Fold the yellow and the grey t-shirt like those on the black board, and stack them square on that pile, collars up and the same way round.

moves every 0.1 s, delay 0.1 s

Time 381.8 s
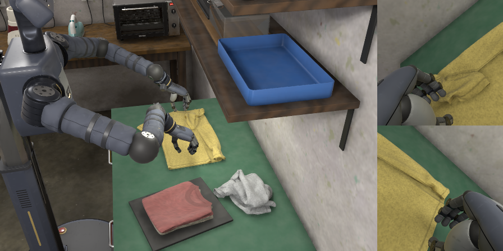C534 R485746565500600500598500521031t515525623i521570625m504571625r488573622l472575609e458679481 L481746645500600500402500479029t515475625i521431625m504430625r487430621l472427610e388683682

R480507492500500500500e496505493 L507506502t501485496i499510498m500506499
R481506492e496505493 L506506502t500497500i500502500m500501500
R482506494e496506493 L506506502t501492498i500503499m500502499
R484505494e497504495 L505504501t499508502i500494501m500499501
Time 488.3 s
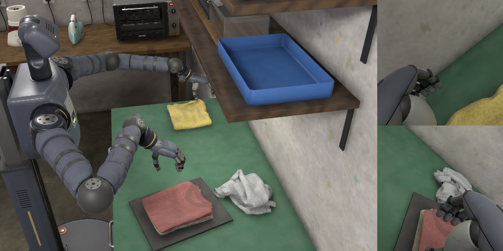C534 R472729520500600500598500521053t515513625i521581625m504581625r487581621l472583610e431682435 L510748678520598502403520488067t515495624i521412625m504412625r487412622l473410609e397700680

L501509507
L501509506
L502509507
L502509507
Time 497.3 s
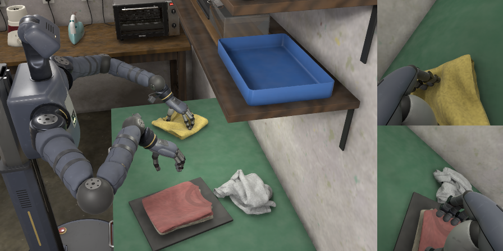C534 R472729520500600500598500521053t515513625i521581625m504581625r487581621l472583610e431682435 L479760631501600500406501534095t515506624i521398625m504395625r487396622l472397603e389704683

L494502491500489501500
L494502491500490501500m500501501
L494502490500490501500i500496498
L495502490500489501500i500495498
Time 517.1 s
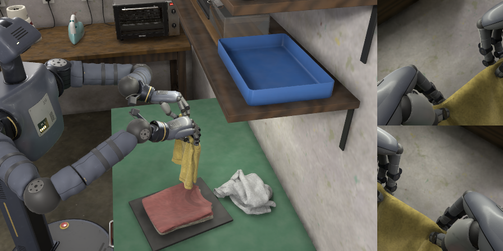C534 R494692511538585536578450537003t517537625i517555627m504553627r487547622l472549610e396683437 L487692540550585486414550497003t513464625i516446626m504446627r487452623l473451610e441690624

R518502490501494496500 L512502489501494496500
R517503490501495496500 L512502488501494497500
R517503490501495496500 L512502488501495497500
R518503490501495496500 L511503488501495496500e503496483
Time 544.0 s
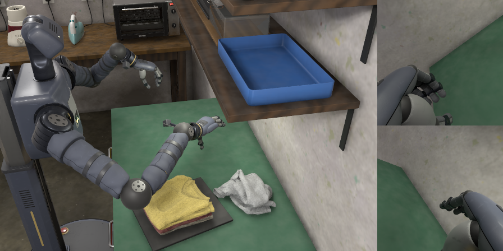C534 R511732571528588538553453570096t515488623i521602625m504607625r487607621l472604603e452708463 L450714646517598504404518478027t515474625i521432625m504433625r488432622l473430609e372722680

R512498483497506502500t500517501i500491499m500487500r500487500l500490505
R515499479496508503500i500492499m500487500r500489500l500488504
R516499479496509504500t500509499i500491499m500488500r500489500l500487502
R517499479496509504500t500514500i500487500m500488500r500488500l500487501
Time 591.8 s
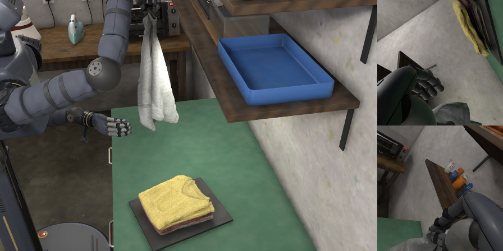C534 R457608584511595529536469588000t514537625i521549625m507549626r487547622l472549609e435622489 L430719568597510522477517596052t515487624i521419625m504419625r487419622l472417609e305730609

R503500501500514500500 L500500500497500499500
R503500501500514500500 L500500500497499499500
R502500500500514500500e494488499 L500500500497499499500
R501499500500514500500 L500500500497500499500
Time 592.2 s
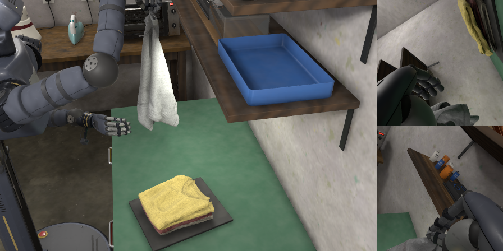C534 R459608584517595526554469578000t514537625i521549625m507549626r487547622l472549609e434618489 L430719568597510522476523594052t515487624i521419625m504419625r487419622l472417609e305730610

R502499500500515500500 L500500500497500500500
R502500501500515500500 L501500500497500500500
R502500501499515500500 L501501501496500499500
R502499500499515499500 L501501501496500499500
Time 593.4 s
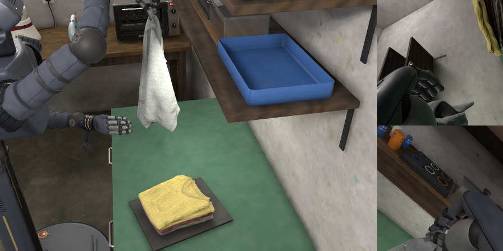C534 R462608584530595509591469528000t515537625i521549625m507549626r487547622l472549609e426604498 L431720569597510521477537590052t515487624i521419625m504419625r487419622l472417609e306730612

R500500500500506500500
L500500500499500500500
hold
hold
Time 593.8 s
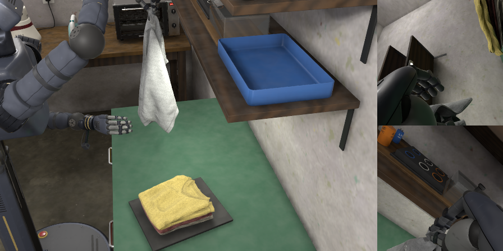C534 R462607584530595507593469521000t515537625i521549625m507549626r487547622l472549609e424603501 L431720569597510522476538589052t515487624i521419625m504419625r487419622l472417609e306730611

hold
hold
hold
hold
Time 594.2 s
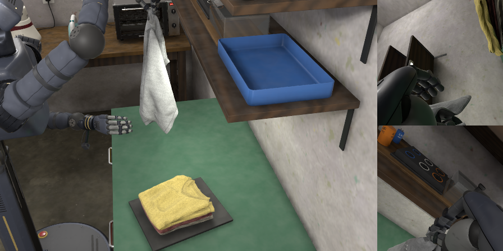C534 R462607584530595507593469521000t515537625i521549625m507549626r487547622l472549609e424602501 L431720569597510521476538589052t515487624i521419625m504419625r487419622l472417609e306730611

hold
hold
hold
hold
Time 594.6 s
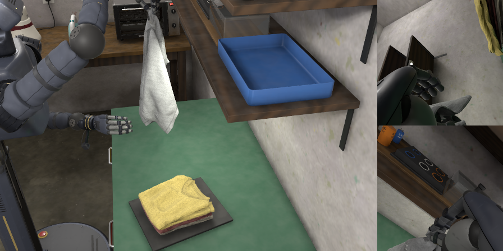C534 R462608584530595507593469521000t515537625i521549625m507549626r487547622l472549609e424603501 L431720569597510521476538589052t515487624i521419625m504419625r487419622l472417609e306730611

hold
hold
hold
hold
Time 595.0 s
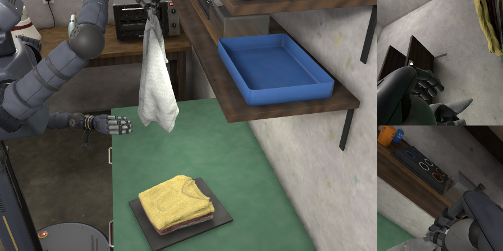C534 R462608584530595507593469521000t515537625i521549625m507549626r487547622l472549609e424603501 L431720569597510521476538589052t515487624i521419625m504419625r487419622l472417609e306730611

hold
hold
hold
hold
L502500501500498499500t500495500i500505500m500505500r500505500l500505500
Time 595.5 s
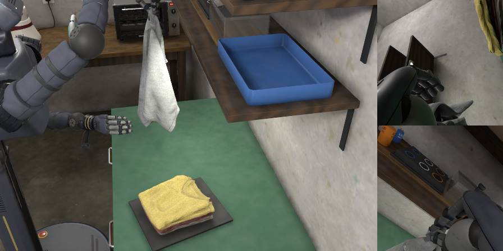C534 R462608584530595507593469521000t515537625i521549625m507549626r487547622l472549609e424603501 L431720569597510521476538589052t515487624i521419625m504419625r487419622l472417609e306730611

L503500502499495498500
L505500504498492498500t500495500i500505500m500505500r500505500l500505500
L506499505497490497500t500498500i500501500m501500500r500503500l500503500
L507499505497490497500t501490499i500505500m500502500
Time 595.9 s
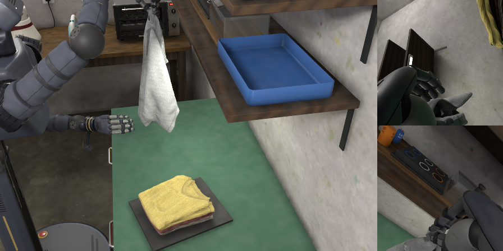C534 R462608584530595507593469521000t515537625i521549625m507549626r487547622l472549609e424603501 L433720571595508530470541586042t515482624i521425625m504425625r487424622l472423609e305730605

L508500506498491497500t500497500i500501500m500501500
L508499506499493498500t501489498i500506499m500504499r500501500
L508499506499495499500t499504500i500499500m500501500
L508499505499497499500
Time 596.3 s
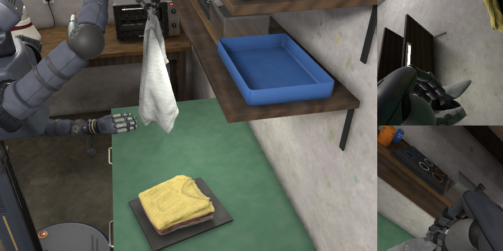C534 R462608584530595507593469521000t515537625i521549625m507549626r487547622l472549609e424603501 L436719574591505541461544581031t516474623i521429625m504427625r488426622l472424609e305729595

L508500505
L508500505
L509499505e509504507
L509499505
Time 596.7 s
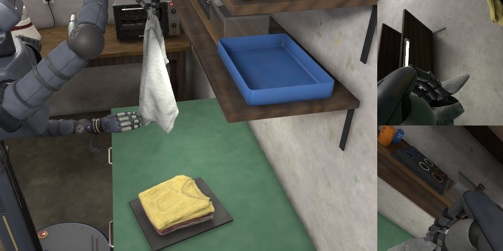C534 R462607584530595507593469521000t515537625i521549625m507549626r487547622l472549609e424603501 L440719576590505543460545580038t515480624i521426625m504427625r488426622l472424609e309730594

L509500505
L509500505
L509499504
L508499503
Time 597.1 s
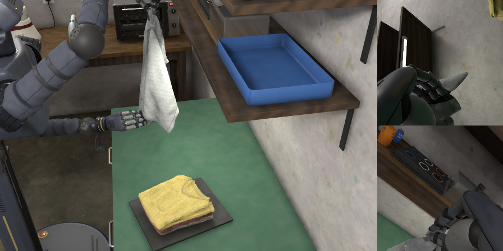C534 R462608584530595507593469521000t515537625i521549625m507549626r487547622l472549609e424602501 L444719578590505543460545580039t515480624i521426625m504427625r488426622l472424609e313732596

L507500503
L505500502
L503500501
L502500501
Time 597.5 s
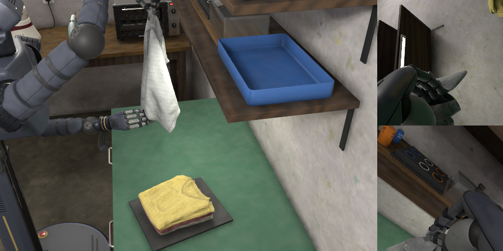C534 R462608584530595507593469521000t515537625i521549625m507549626r487547622l472549609e424602501 L447719579590505543460545580039t515480624i521426625m504427625r488426622l472424609e316733596

hold
hold
hold
hold
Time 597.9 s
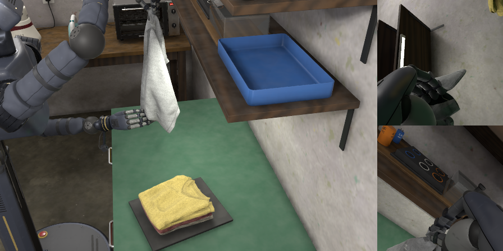C534 R462608584530595507593469521000t515537625i521549625m507549626r487547622l472549609e424602501 L447719580590505543460545580039t515480624i521426625m504427625r488426622l472424609e316733596

hold
Lt500496500i500504500m500504500r500505500l500505500
hold
Li500504500m500504500r500505500l500505500
Lt500497500i500504500m500504500r500505500l500505500
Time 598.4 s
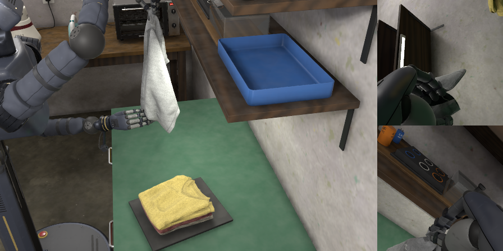C534 R462608584530595507593469521000t515537625i521549625m507549626r487547622l472549609e424602501 L447719580590505543460545580032t515477624i521430625m504430625r488430622l472428609e316733596

Li500504500m500504500r500505500l500505500
Lt500497500i500504500m500504500r500505500l500505500
Lt500497500i500504500m500504500r500505500l500505500
Lt500497500i500504500m500504500r500505500l500505500
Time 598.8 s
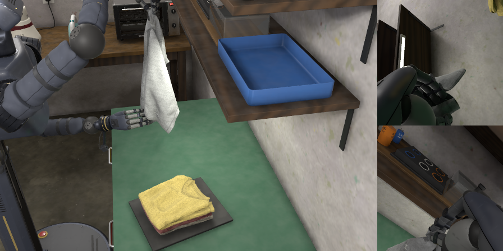C534 R462608584530595507593469521000t515537625i521549625m507549626r487547622l472549609e424602501 L447719580590505543460545580025t515474624i521434625m504435625r488436622l472434609e316733596

Lt500497500i500504500m500504500r500505500l500505500
Lt500496500i500504500m500504500r500505500l500505500
Li500504500m500504500r500505500l500506500
Lt500496500i500504500m500504500r500505500l500506500
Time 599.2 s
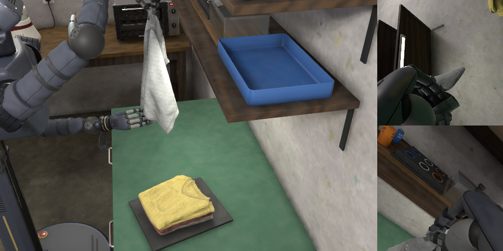C534 R462608584530595507593469521000t515537625i521549625m507549626r487547622l472549609e424602501 L447719580590505543460545580016t515470624i521439625m504440625r488442622l472441609e316733596

Lt500496500i500504500m500505500r500506500l501506500
Lt500496500i500505500m500505500r500506500l501506500
Lt500496500i500505500m500505500r500506500l500506500
Lt500496500i500505500m500505500
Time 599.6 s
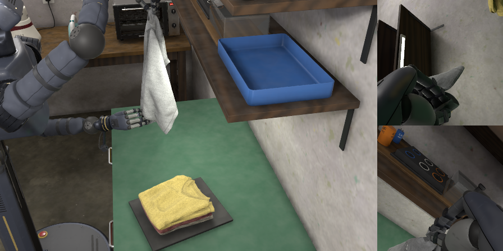C534 R462608584530595507593469521000t515537625i521549625m507549626r487547622l472549609e424602501 L447719580590505543460545580006t515466624i521445625m504445625r487449622l472448610e316733596

Lt500496500i500505500m500505500
Lt500496500i500505499m500505500
Lt500495500i500506499m500505500r500501500
Lt500493500
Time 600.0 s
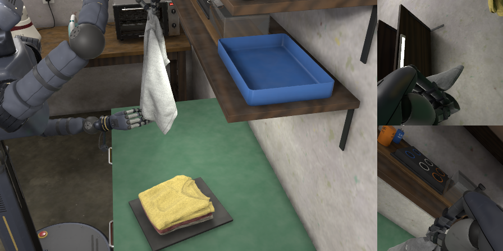C534 R462608584530595507593469521000t515537625i521549625m507549626r487547622l472549609e424602501 L447719580590505543460545580000t515464625i522449626m504450626r487452622l472452609e316733596

Lt501491497i499505498m500503498
Lt502478492i498512495m501507496
Lt503468485i497518492m501510494
Lt504466483i497519491m501510494
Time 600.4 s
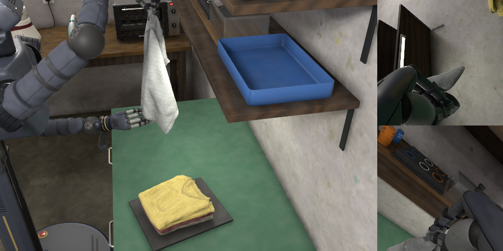C534 R462608584530595507593469521000t515537625i521549625m507549626r487547622l472549609e424602501 L447719580590505543460545580000t515462625i522450626m504452626r487453622l472452609e316733596

Lm501510495
Lt503468484
hold
hold
hold
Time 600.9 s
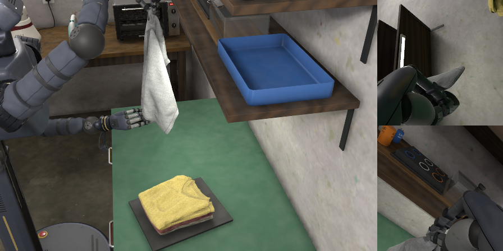C534 R462608584530595507593469521000t515537625i521549625m507549626r487547622l472549609e424602501 L447719580590505543460545580000t516460624i523449626m503454625r487453622l472452609e316733596

hold
hold
hold
hold
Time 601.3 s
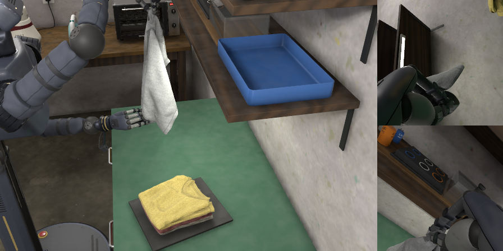C534 R462608584530595507593469521000t515537625i521549625m507549626r487547622l472549609e424602501 L447719580590505543460545580000t516460624i523449626m503454625r487453622l472452609e316733596

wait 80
L499500502499503501500
R500500499 L498499505497506503500
L498497509496509505500
R500500499 L498496511495512506500
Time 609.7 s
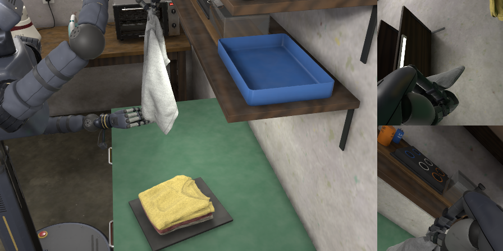C534 R462608584530595507593469521000t515537625i521549625m507549626r487547622l472549609e424603501 L447719581593509537463546581000t516460624i523449626m503454625r487453622l472452609e316733600

R500501498 L498495511494513507500
R500501498 L498495511493512507500
R500501498 L498494512493511507500
R500501497 L498494512493510506500
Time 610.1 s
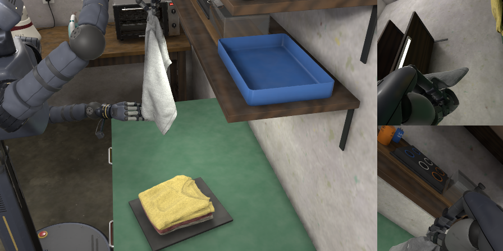C534 R462608583530595507593469521000t515537625i521549625m507549626r487547622l472549609e425603500 L446717585596521518474551582000t515460624i523449626m503454625r487453622l472452609e319733619

R500501497 L498494512492509506500
R501501497 L498494511492508506500
R501501497 L498493511491506505500
R500501497 L498493512491505505500
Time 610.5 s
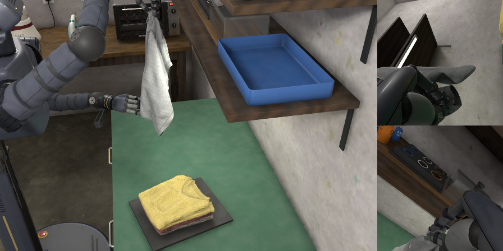C534 R462609582530595507593469521000t515537625i521549625m507549626r487547622l472549609e425603499 L445715590595531502479558578000t515460624i523449626m503454625r487453622l472452609e323728637

R500501496 L498493512491505506500
R500502496 L499491511490504507500
R501502496 L499491511490503508500
R501501495 L499490511490503509500e500495507
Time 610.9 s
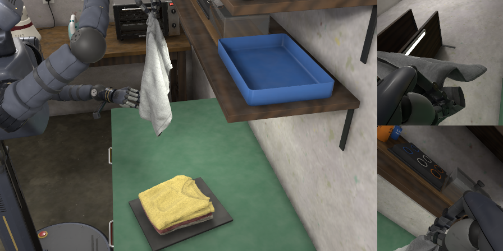C534 R462609580530595507593469521000t515537625i521549625m507549626r487547622l472549609e426604498 L444712594591540490478568570000t515460624i523449626m503454625r487453622l472452609e325721650

R501501495 L498489511490502510500e499500500
R500502495 L498489511490501511500e499503496
R500502494 L499488511491501511500e502504495
R501502494 L500487511491501512500
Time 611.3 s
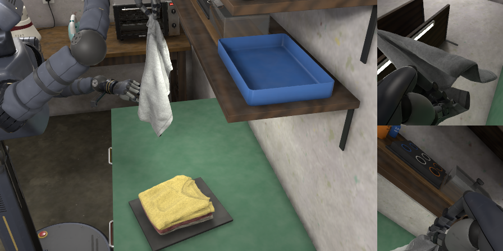C534 R463610578530595507593469521000t515537625i521549625m507549626r487547622l472549609e426605496 L443707599584551481469574560000t515460624i523449626m503454625r487453622l472452609e325721652

R502503494 L500487512491500512500
R502503494 L500486512491500512500
R501503493 L500485512491500512500
R501503493 L499485513491500512500
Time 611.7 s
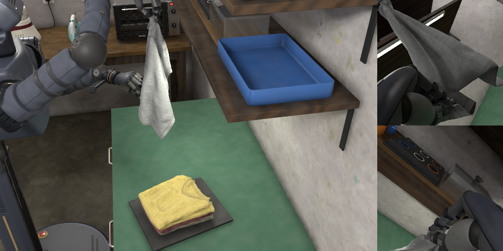C534 R464612576530595507593469521000t515537625i521549625m507549626r487547622l472549609e427606493 L443702604573562472456575550000t515460624i523449626m503454625r487453622l472452609e328721651

R501504493 L499484514492500512500
R501504492 L499484514492499512500
R502504492 L499483515492499511500
R502505491 L499482516492498510500
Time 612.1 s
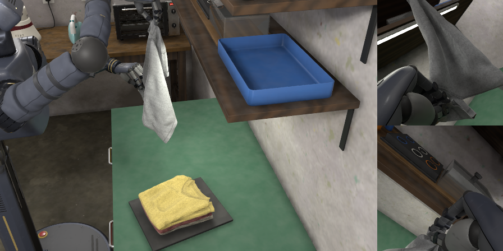C534 R464613572530595507593469521000t515537625i521549625m507549626r487547622l472549609e428607490 L441695610561570463442571540000t515459624i523449626m503454625r487453622l472452609e332718656

R501507489 L499480517492497509500
R501510488e501504486 L498478519492496509500
R502512486e501505484 L497475521492495510500e508489512
R502513485 L497473522491494510500
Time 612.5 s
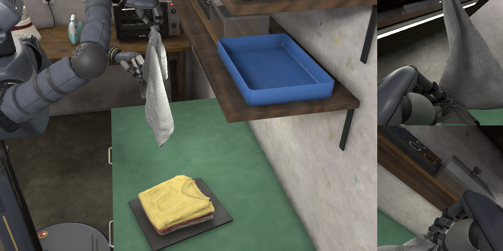C534 R465617567530595507593469521000t515537625i521549625m507549626r487547622l472549609e428609485 L440686618553573457430566528000t515459624i523449626m502454625r487453622l472452609e336714661

R502515485 L498472522491493510500
R501515485 L498471521492493510500
R501515485 L498470518492493510500
R501515486 L499469515491493509500
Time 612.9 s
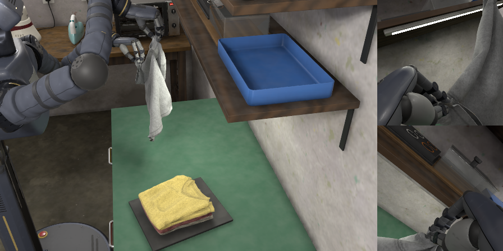C534 R466624561530595507593469521000t515537625i521549625m507549626r487547622l472549609e429613477 L439674627546575452419557512000t515459624i523449626m502454625r487453622l472452609e340707668

R501515487 L500468511491494509500
R501515488 L500467508491495508500
R501515489 L501467507491495507500
R501515489 L501466505492495507500
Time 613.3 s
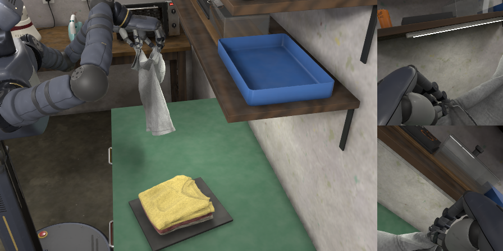C534 R467631555530595507593469521000t515537625i521549625m507549626r487547622l472549609e430618471 L439659631541573445412547497000t515459624i523449626m502454625r487453622l472452609e346697674

R500515490 L501463504492495507500
R500515491e498506489 L501462504491496507500
R500514492 L501465503492496506500
R500512493 L501470502494496504500
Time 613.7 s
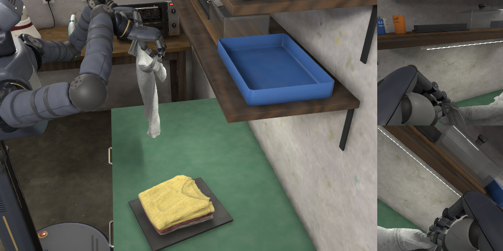C534 R467637551530595507593469521000t515537625i521549625m507549626r487547622l472549609e430622465 L439643633537570439408536485000t515459624i523449626m502454625r487453622l472452609e354685679

R500509495 L500477502495497503500
R500506497 L500484501496498502500
R499503498 L500491500
L500497500
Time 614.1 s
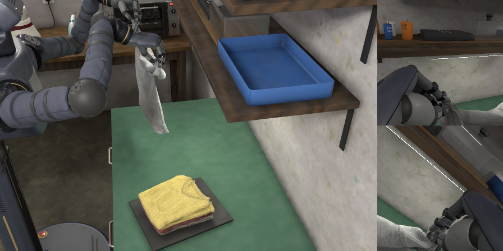C534 R467641549530595507593469521000t515537625i521549625m507549626r487547622l472549609e429624462 L439634633537567436407531479000t515459624i523449626m502454625r487453622l472452609e359678680

R500500500
hold
hold
hold
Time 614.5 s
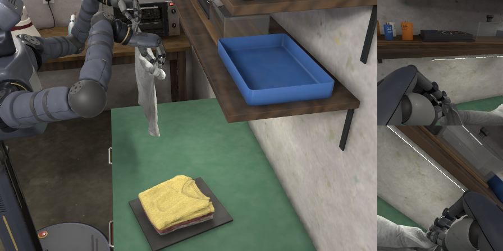C534 R467641549530595507593469521000t515537625i521549625m507549626r487547622l472549609e429625462 L439634633537567436407531479000t515459624i523449626m502454625r487453622l472452609e359677680

hold
hold
hold
hold
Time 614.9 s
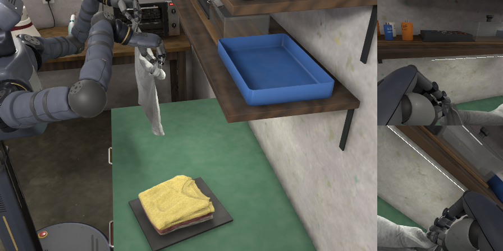C534 R467641549530595507593469521000t515537625i521549625m507549626r487547622l472549609e429625462 L439634633537567436407531479000t515459624i523449626m502454625r487453622l472452609e359677680

hold
hold
hold
hold
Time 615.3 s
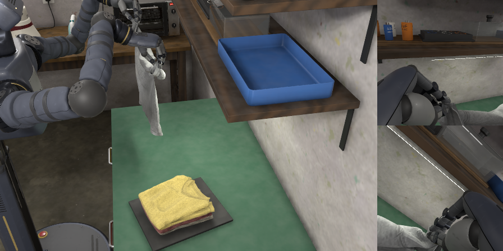C534 R467641549530595507593469521000t515537625i521549625m507549626r487547622l472549609e429625462 L439634633537567436407531479000t515459624i523449626m502454625r487453622l472452609e359677680

hold
hold
hold
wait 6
R501503497501500499500 L503505502502500500500
